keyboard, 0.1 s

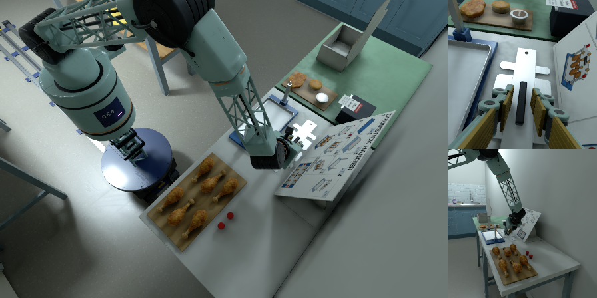R 292 922 522, 48 69 54, 74 0 -67, 33. Base. Camera 956, 0 88 47, 100 1 0

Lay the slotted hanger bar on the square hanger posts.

> f1 x33
